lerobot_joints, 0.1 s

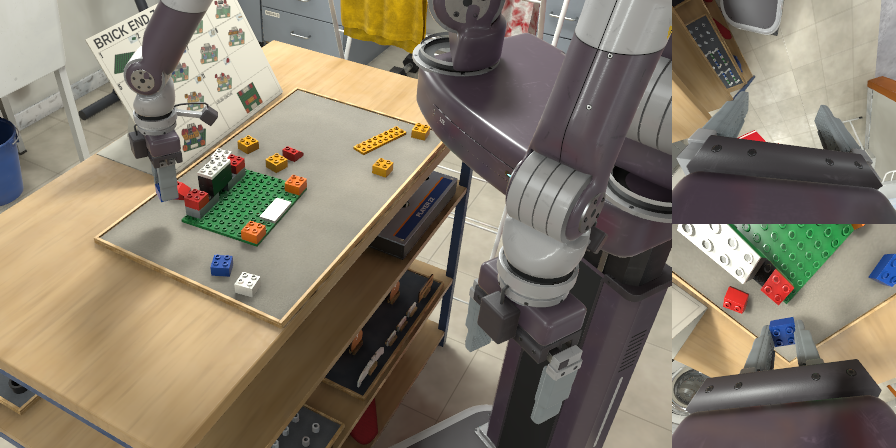R joints 33 61 22 65 1 31 -31, 461 -449 88, 2 0 -100, 4 100 0, 30. L joints 17 6 31 122 0 20 -17, 317 265 259, 0 0 -100, 0 100 0, 94. Torso joints 897. Base. Camera 713 592 832, -39 -68 -62, -87 49 1
{"right_j1.pos": 33.1, "right_j2.pos": 61.1, "right_j3.pos": 22.0, "right_j4.pos": 64.8, "right_j5.pos": 0.6, "right_j6.pos": 31.2, "right_j7.pos": -31.2, "right_grip.pos": 32, "left_j1.pos": 16.6, "left_j2.pos": 6.1, "left_j3.pos": 31.4, "left_j4.pos": 122.1, "left_j5.pos": -0.1, "left_j6.pos": 20.5, "left_j7.pos": -16.6, "left_grip.pos": 100, "t1.pos": 896.9, "forward.pos": 0.0, "left.pos": 0.0, "turn_left.pos": 0.0}

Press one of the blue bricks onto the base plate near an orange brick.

{"right_j1.pos": 36.6, "right_j2.pos": 50.2, "right_j3.pos": 27.6, "right_j4.pos": 76.5, "right_j5.pos": 0.2, "right_j6.pos": 25.7, "right_j7.pos": -18.3, "right_grip.pos": 22, "left_j1.pos": 16.7, "left_j2.pos": 6.1, "left_j3.pos": 31.4, "left_j4.pos": 122.2, "left_j5.pos": 0.0, "left_j6.pos": 20.4, "left_j7.pos": -16.7, "left_grip.pos": 100, "t1.pos": 896.8, "forward.pos": 0.0, "left.pos": 0.0, "turn_left.pos": 0.0}
